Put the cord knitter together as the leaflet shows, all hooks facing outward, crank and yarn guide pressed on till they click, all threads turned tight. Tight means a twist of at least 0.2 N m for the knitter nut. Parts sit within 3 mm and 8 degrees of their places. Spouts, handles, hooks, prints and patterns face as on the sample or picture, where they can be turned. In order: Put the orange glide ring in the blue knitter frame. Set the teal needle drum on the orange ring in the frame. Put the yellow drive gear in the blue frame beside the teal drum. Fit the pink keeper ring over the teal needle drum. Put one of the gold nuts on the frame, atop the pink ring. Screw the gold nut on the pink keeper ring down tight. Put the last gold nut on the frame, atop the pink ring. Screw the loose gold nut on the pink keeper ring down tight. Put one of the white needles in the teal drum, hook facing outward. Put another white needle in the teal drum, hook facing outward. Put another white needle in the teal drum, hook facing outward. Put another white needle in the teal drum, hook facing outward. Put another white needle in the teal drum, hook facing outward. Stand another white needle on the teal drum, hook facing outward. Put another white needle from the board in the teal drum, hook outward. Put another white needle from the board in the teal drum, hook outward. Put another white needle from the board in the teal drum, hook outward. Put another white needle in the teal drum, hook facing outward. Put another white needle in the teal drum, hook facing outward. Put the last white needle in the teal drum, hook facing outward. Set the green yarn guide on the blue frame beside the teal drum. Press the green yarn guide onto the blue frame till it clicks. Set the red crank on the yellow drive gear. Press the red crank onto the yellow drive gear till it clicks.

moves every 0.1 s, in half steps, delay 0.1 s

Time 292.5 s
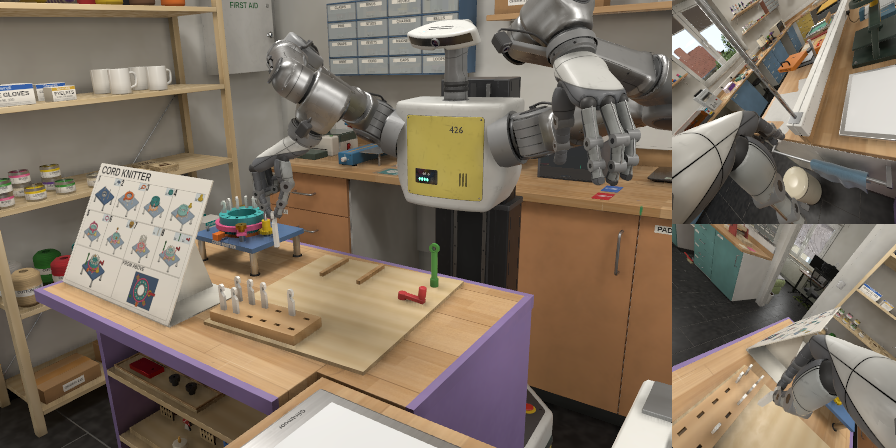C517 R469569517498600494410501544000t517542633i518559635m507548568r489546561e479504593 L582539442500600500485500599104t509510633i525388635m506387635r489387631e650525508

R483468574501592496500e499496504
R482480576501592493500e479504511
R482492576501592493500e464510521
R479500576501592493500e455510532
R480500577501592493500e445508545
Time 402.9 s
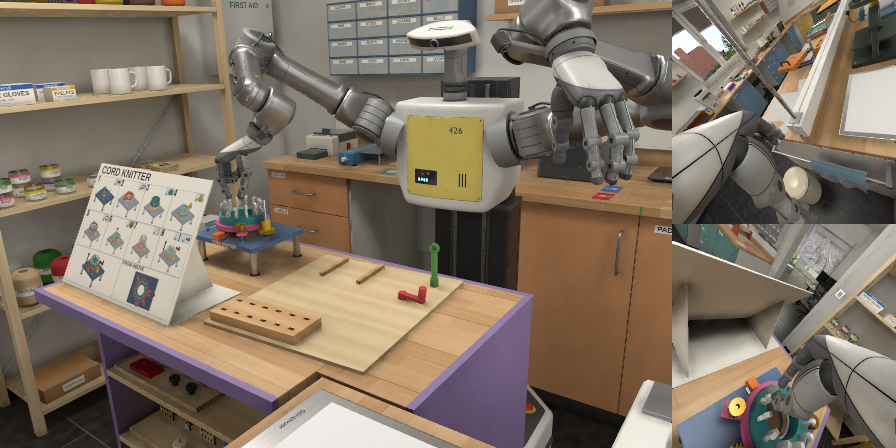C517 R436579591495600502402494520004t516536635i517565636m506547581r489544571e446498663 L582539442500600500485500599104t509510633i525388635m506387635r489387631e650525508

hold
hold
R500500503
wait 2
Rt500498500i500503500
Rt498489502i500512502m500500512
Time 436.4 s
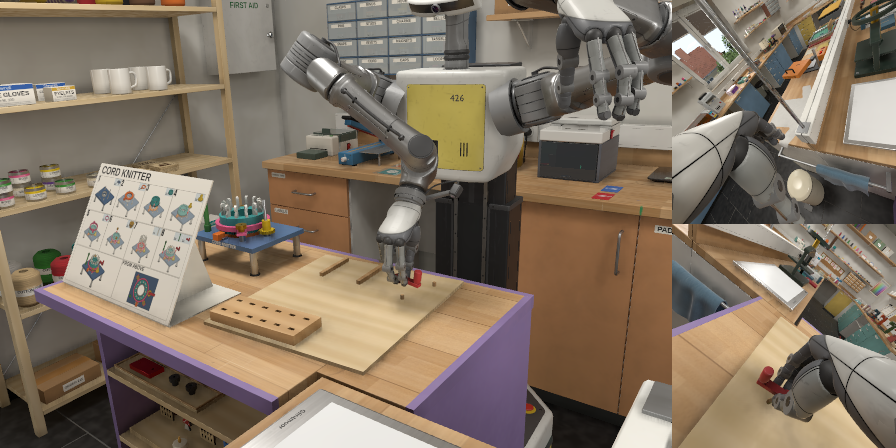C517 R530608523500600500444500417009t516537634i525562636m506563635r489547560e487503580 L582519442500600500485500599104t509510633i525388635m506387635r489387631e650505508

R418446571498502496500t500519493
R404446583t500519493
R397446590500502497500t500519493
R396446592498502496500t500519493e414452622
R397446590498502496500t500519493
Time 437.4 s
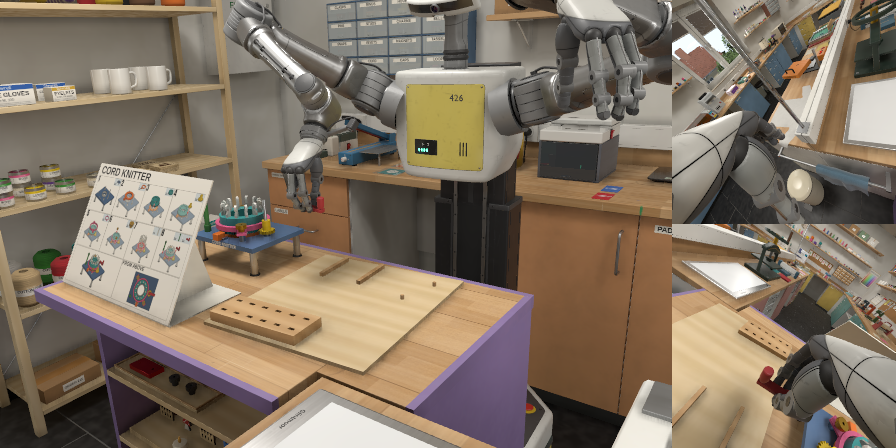C517 R480580565507600495441500419009t516537634i525562636m506563635r489547560e446480644 L582519442500600500485500599104t509510633i525388635m506387635r489387631e650505508

R406488582t499519493e481532651
R422496570500502497500t499519493e489538624
R443500550t499519493e495540588
R466502531t499519494e495532555
R482502516t499519494
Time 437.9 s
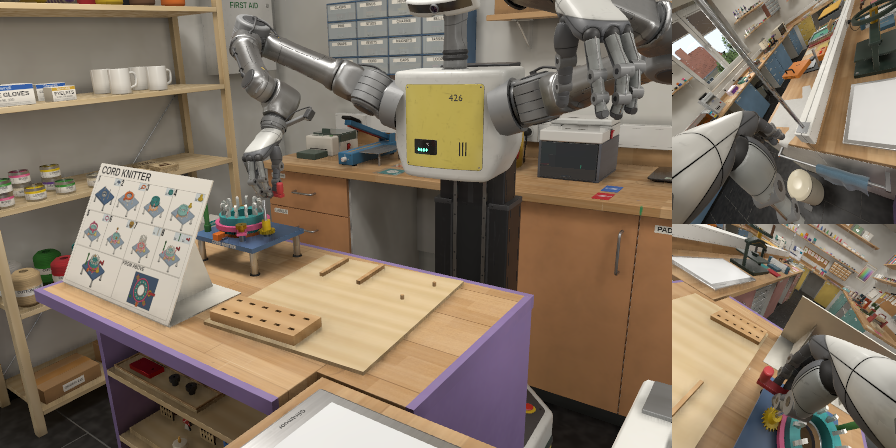C517 R458577585510599493440501420009t516537634i525562636m506563635r489547560e442489683 L582518442500600500485500599104t509510633i525388635m507387635r489387631e650505508

R493500507500502500500t499519494
R499498504t499519493
R500498503500500500500t499519493
Rt499519493m500492497
Rt499519493
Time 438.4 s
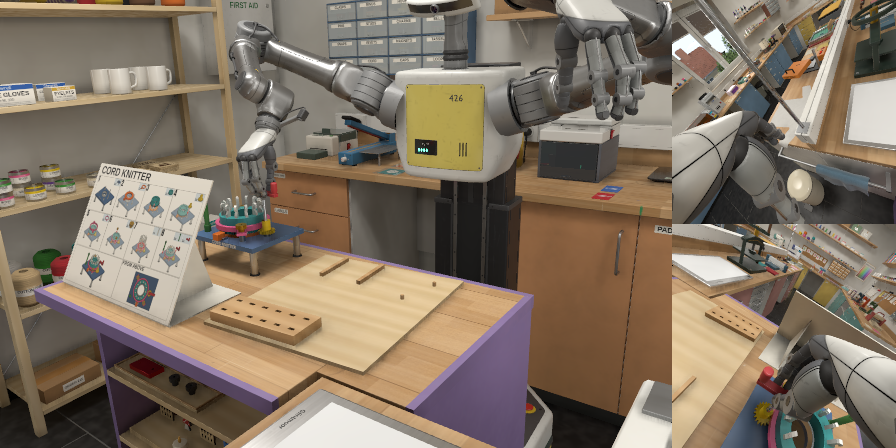C517 R455577587510599494440501420009t516537634i525562636m506563635r489547560e442491687 L582519442500600500485500599104t509510633i525388635m507387635r489387631e649505508

Rt499519493
Rt498518493
Rt498518494m499491496
R504498501t498518494
Rt498518494i498490496
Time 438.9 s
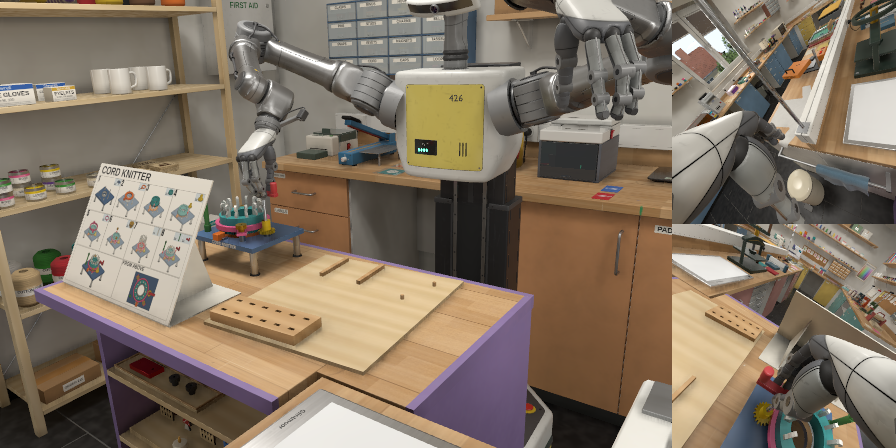C517 R455578587510599494440501420009t516537634i525562636m507563636r489547560e442491687 L582519442500600500485500599104t509510633i525388635m506387635r489387631e649505508

Rt498519493
Rt498519493
Rt498519493
R501500501t498519493
R503500500499496499500t498519493
R503498500499492499500t498519493
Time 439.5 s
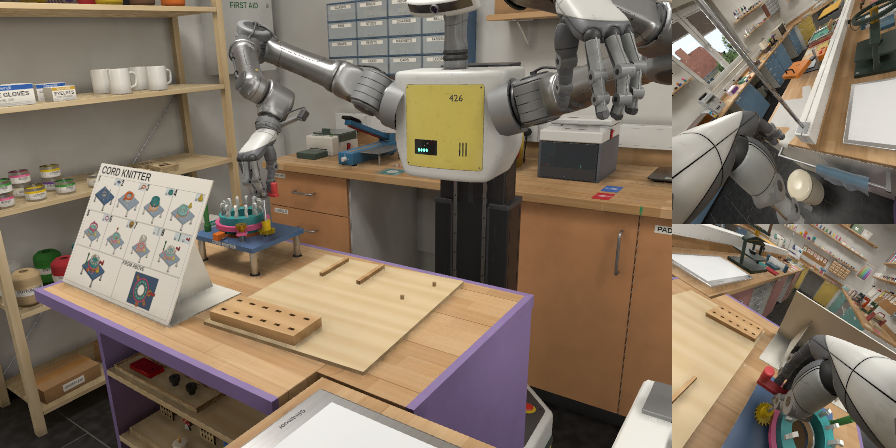C517 R456578587510599494440501420009t516537634i525562635m506563635r489547560e442491687 L582518442500600500485500599104t509510633i525388635m507387635r489387631e650505508

R501502501501492499500t498519493
R503508503501494499500t497519493
R501514501t497519493
R501516501t497519493
R500514503t497519493
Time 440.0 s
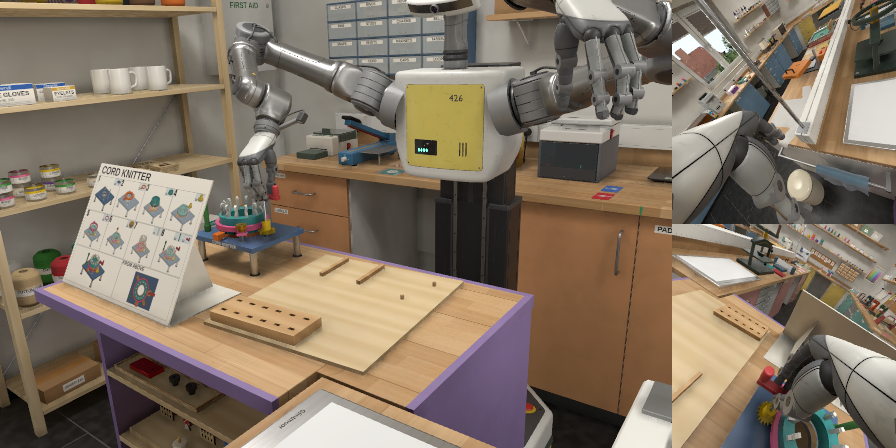C517 R456580587511599495444502417009t516537634i525562635m506562635r489547560e441492686 L582518442500600500485500599104t509510633i525388635m507387635r489387631e650505508

R500510503t497519493
R501504501t497519493
Rt497519494
R501500501t497519493
Rt497519493
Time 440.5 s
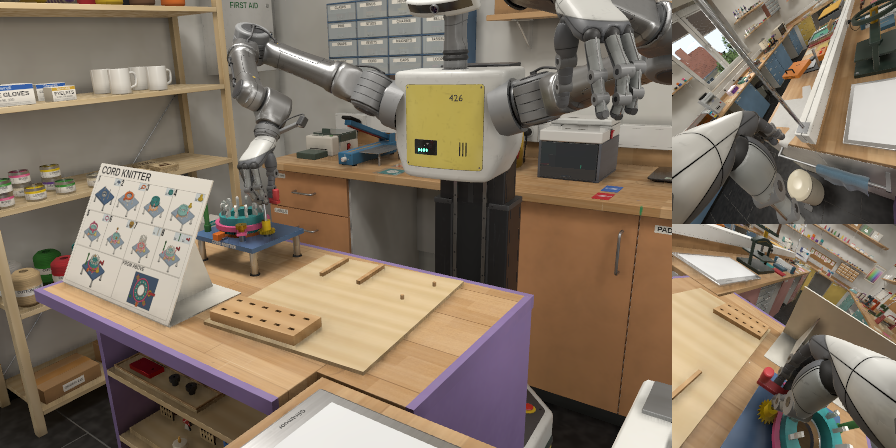C517 R456582587511599494444502417009t516536634i525562635m506562635r489547560e441493686 L582518442500600500485500599104t509510633i525388635m506387635r489387631e649505508

Rt497515495i499493498m500494498
Rt499505498i500498499m500498499
Rt500499500i500501500m500501500
hold
Ri500501500m500501500
Rt500499500i500501500m500501500
Rt500498500i500503500m500503500
Rt499494500i500508500m500508500r500499503
Ri500508500m500508500r500497507
Rt500497500r500497507
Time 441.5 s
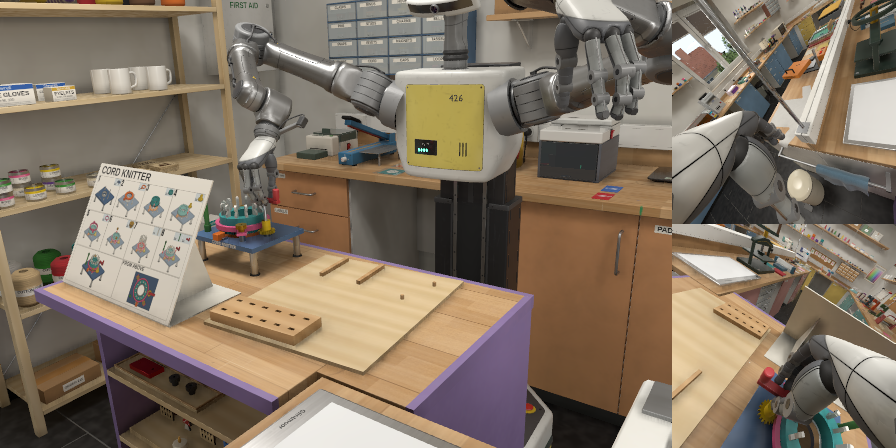C517 R456582587511599495444502417019t515531634i525567635m506567635r489547561e441493685 L582519442500600500485500599104t509510633i525388635m506387635r489387631e650505508

Rr500498507
hold
Rr500500503
hold
hold
R501492501
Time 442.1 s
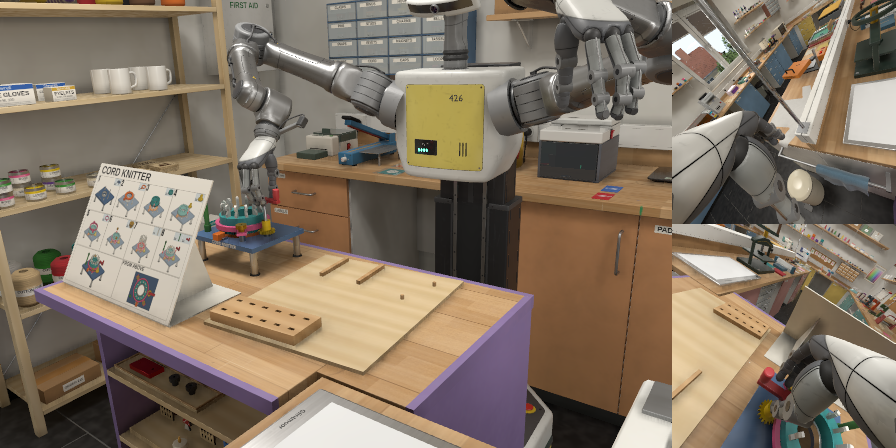C517 R456582587511599495444502417028t515528634i525572635m507572635r489543571e441493685 L582518442500600500485500599104t509510633i525388635m506387635r489387631e650505508

R501484501
R501476501
R497474500500500503500
R490484493503500508500
R481494488506500514500
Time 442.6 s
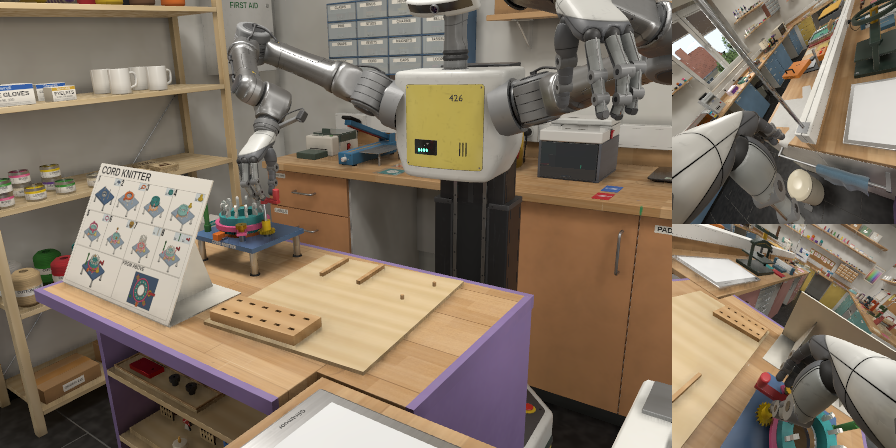C517 R455578586510599495444501417028t515528634i525572635m507572635r489544571e441492687 L582518442500600500485500599104t509510633i525388635m507387635r489387631e650505508

R481498485508500515500
R485498489506500511500
R493498496505500507500e500488476
Re501492484
hold
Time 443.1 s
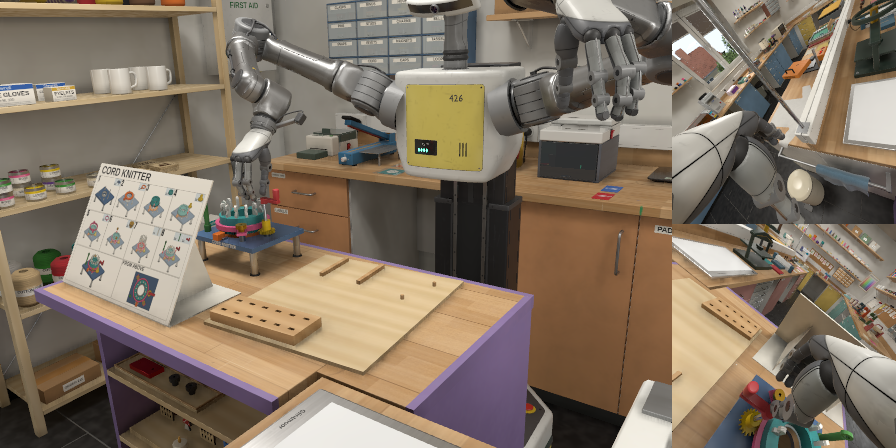C517 R451577583501600500444500417028t515528634i525572635m507572635r489544571e441489681 L582519442500600500485500599104t509510633i525388635m507387635r489387631e650505508

hold
R500504500
R500508500497500500500
R501512501
R502514504500500500500
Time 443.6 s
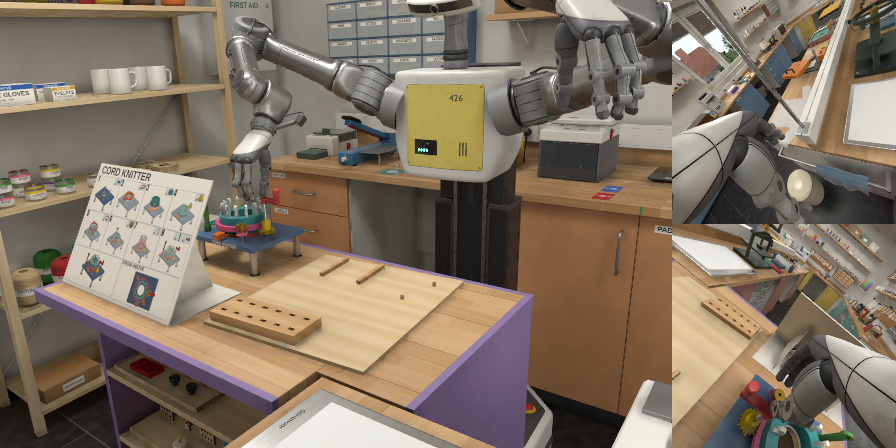C517 R451578583500600500444500417028t515528634i525572635m507572635r489544571e441489680 L582519442500600500485500599104t509510633i525388635m506387635r489387631e650505508

R502520504
R500526503
R500532500
R499538501
R499542501t500499502
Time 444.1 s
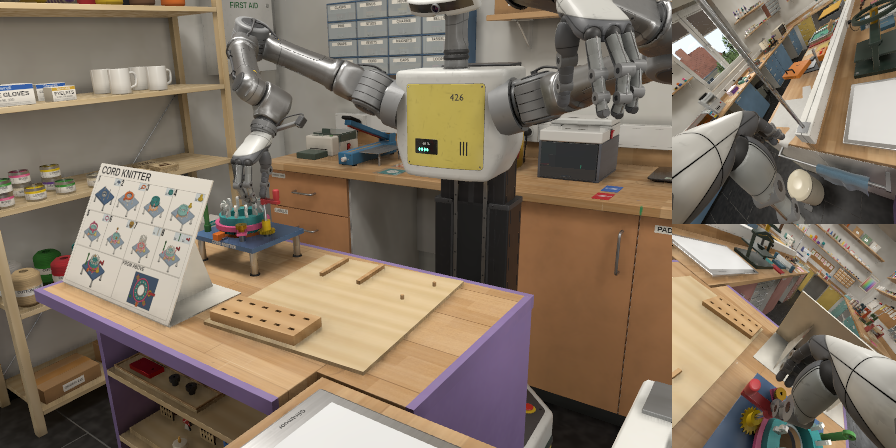C517 R451579584500600500445500417026t515529633i525572635m507572635r489544571e441489679 L582518443500600500485500599104t509510633i525388635m507387635r489387631e649505508

R499544501
R497502497500500500500t499496503i500503500m500503500
L496502496
Rt499495501
hold
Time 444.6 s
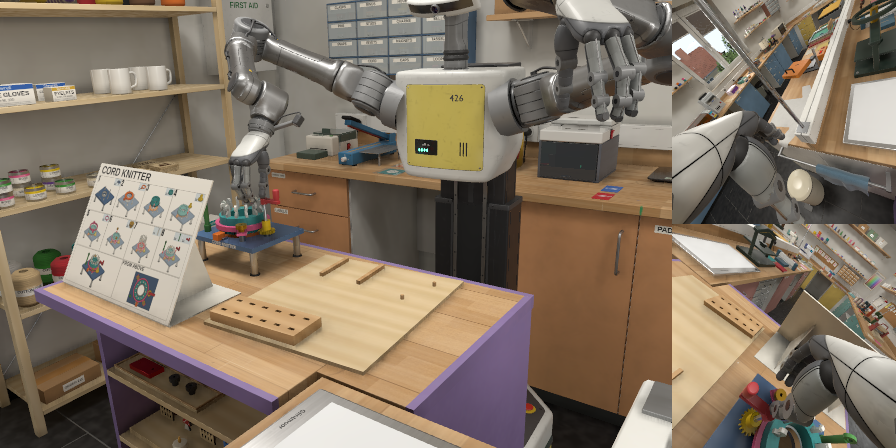C517 R450579582502600502446503416032t514526635i525574635m507575635r489544571e441490678 L581519442501600500485500599104t509510633i525388635m507387635r489387631e649506508

Rt500501499
hold
R500504503
R499500501
hold
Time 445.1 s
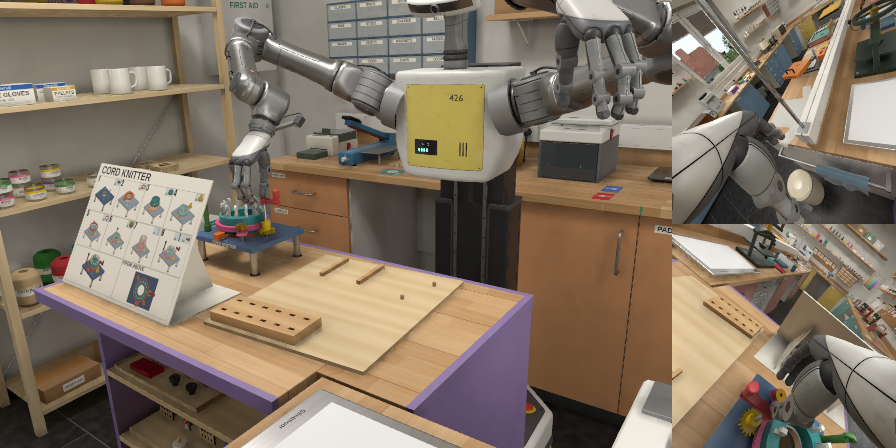C517 R450579583501600501445502416032t515527634i525575635m507575635r489544571e441490679 L582519442500600500485500599104t509510633i525388635m507387635r489387631e649505508

R499496504t500499500 L502498504
R502492507499500501500
R506488508497500503500
R513490512
R519496515499502501500t500501500
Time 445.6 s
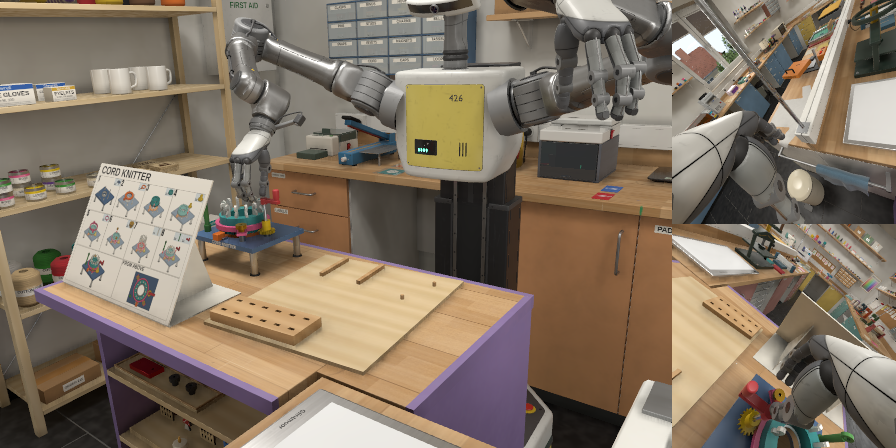C517 R451578584500600500445500416033t515526634i525575635m507575635r489544571e441490681 L582519442500600500485500599104t509510633i525388635m506387635r489387631e650505508

R523500516
R523502516500502500500
R515510511
R507518507
R503520503
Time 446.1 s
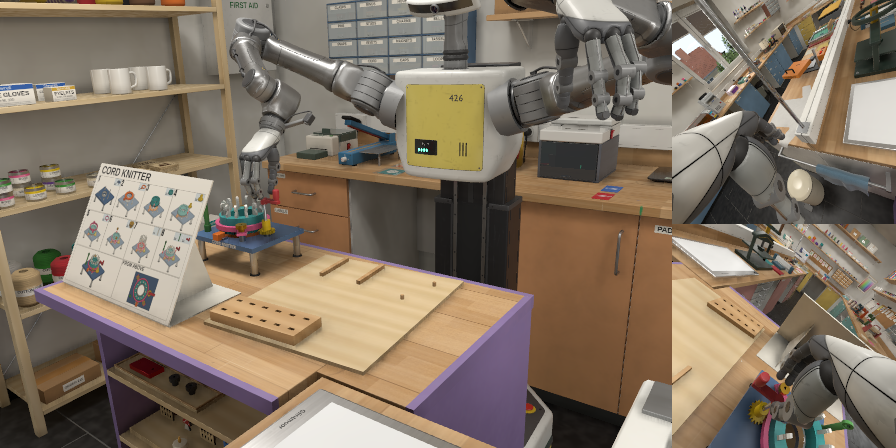C517 R455578587500600499444499417032t515527634i525575635m507575635r489544571e441490682 L582519442500600500485500599104t509510633i525388635m507387635r489387631e650505508

R501516501e496496480
R501508501
hold
hold
hold
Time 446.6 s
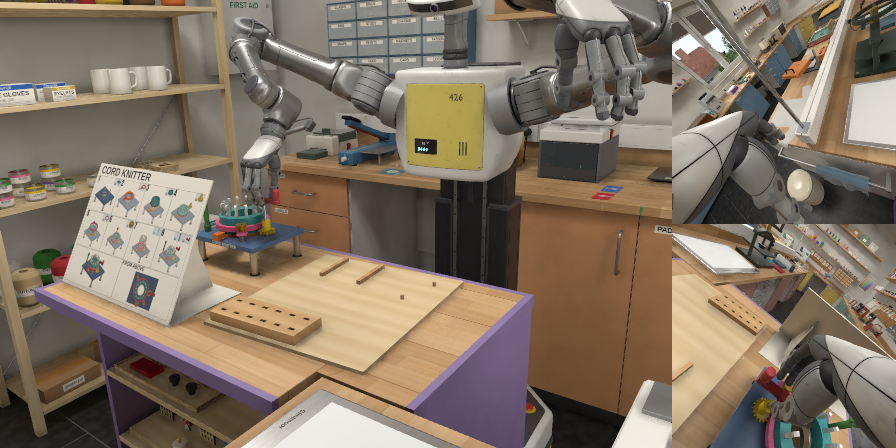C517 R456582587500600500444500417032t515527634i525575635m507575635r489544571e441490680 L582519442500600500485500599104t509510633i525388635m507387635r489387631e650505508

hold
hold
R500500503
R499500504
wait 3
Rt501503500i500497500m500496500
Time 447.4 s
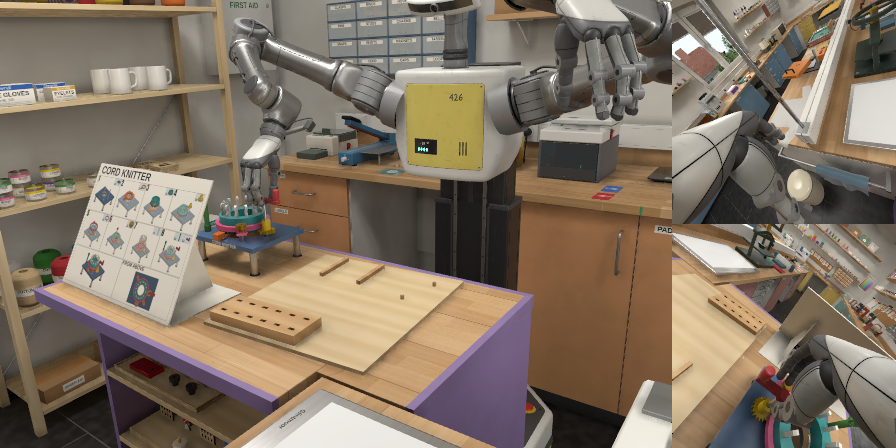C517 R455582587500600500444500417032t515527634i525575635m507575635r489544571e441490680 L582519442500600500485500599104t509510633i525388635m507387635r489387631e650505508

R501498501t501504500i500496500m500495500
Rt501504500i500496500m500495500
Rt501504500i500496500m500495500
Ri500496500m500495500
Rt500503500i500496500m500495500
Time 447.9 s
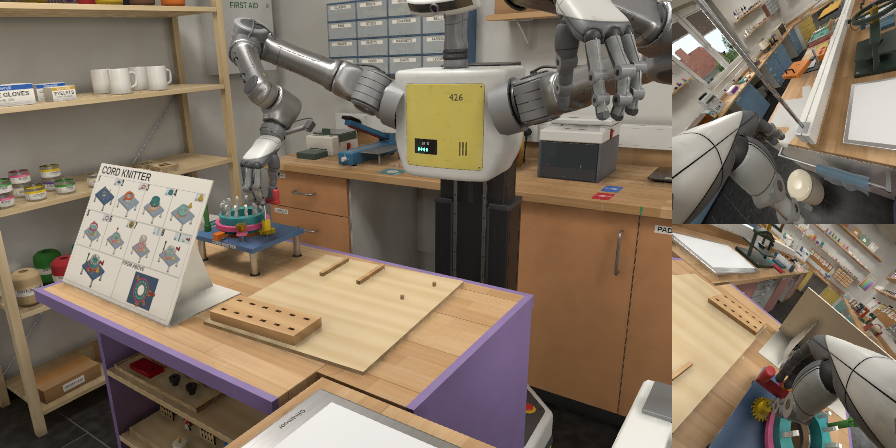C517 R455582587500600500444500417020t516532634i525570635m507568635r489544571e441490680 L582519442500600500485500599104t509510633i525388635m506387635r489387631e650505508

Rt501503500i500496500m500495500
Rt501504500i500496500m500495500
Rt500499500i500496500m500495500
Ri500495500m500500499
Ri500495500
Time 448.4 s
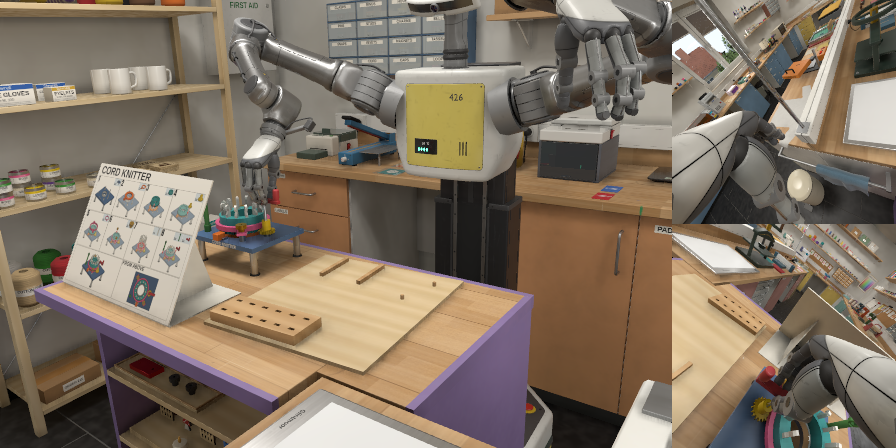C517 R455582587500600500444500417014t516533634i525563635m507563636r489544571e441490680 L582519442500600500485500599104t509510633i525388635m506387635r489387631e650505508

Rt500501500i500499500m500498499
Rt501509498i499497498m500494498r500500499
Rt502516495i499494497m500491497r500500497
Rt502520493i498490496m499489495
Rt501519494r500500497
Rt501512497i499494498m499492497r500500497
